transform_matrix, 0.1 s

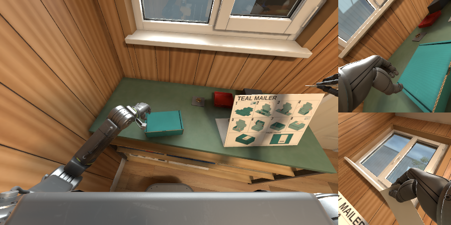R 429 -514 392, 76 33 -57, 52 22 82, 0, tips 13 35 103, 18 42 106, 4 41 103, -8 38 101, -23 39 92. L 482 116 140, 19 -6 -98, -91 37 -20, 23, tips 13 -20 104, 17 -55 105, 3 -57 105, -10 -54 102, -23 -60 92. Base. Head 0 54. Camera 125 -2 654, 59 0 -81, 0 -100 0
right matrix: -0.398 0.520 0.756 0.429 0.917 0.222 0.330 -0.514 0.004 0.825 -0.566 0.392; gripper: 0.000; thumb: 0.013 0.035 0.103; index: 0.018 0.042 0.106; middle: 0.004 0.041 0.103; ring: -0.008 0.038 0.101; little: -0.023 0.039 0.092
left matrix: -0.378 -0.905 0.194 0.482 -0.925 0.374 -0.059 0.116 -0.019 -0.202 -0.979 0.140; gripper: 0.023; thumb: 0.013 -0.020 0.104; index: 0.017 -0.055 0.105; middle: 0.003 -0.057 0.105; ring: -0.010 -0.054 0.102; little: -0.023 -0.060 0.092
base: 0.000 0.000 0.000
head: -0.002 0.941

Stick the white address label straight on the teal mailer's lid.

right matrix: -0.537 0.474 0.698 0.440 0.844 0.292 0.450 -0.445 0.009 0.831 -0.556 0.391; thumb: 0.012 0.058 0.091; index: 0.015 0.019 0.093; middle: 0.004 0.038 0.102; ring: -0.009 0.034 0.098
left matrix: -0.482 -0.870 0.101 0.513 -0.876 0.479 -0.049 0.121 -0.006 -0.112 -0.994 0.136; gripper: 0.016; thumb: 0.013 -0.023 0.104; index: 0.017 -0.050 0.105; middle: 0.003 -0.053 0.105; ring: -0.010 -0.048 0.102; little: -0.023 -0.055 0.092
head: 0.000 0.941
